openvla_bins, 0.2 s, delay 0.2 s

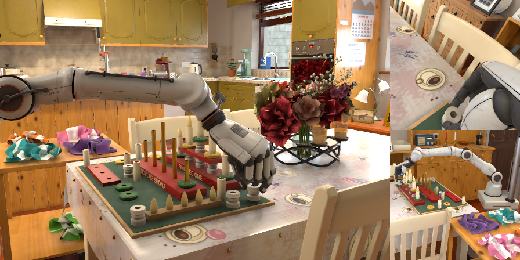R 154 144 963, 15 90 40, 84 9 -53, 13, tips 22 42 176, 22 90 178, 9 62 99, -14 57 88, -30 56 79. Camera 1136, -1 -98 -18

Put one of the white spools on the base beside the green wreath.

107 104 132 128 128 128 0 128 128 128 128 127 127 128 128 127 128 128 126 128 128 127
